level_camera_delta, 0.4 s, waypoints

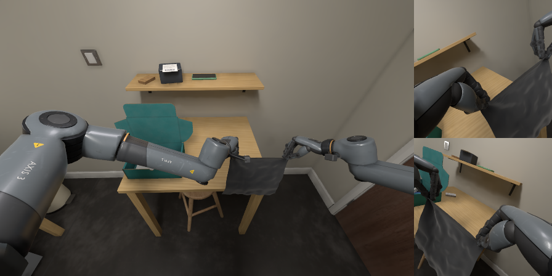R 330 485 428, -39 92 8, -32 -22 92, 0, tips 16 40 124, 24 49 124, 6 52 127, -13 48 121. L 115 483 428, 29 95 15, -22 22 -95, 0, tips 13 -41 124, 24 -49 125, 6 -51 125, -13 -47 121. Base. Head 0 42. Camera 1452, 0 67 74, 100 0 0

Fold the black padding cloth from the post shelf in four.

R500512527500500500500t506532485i499483492m500488494r500500500 L499513528500500500500t507470486i498519491m500509495r500499500 B500500500 E499500
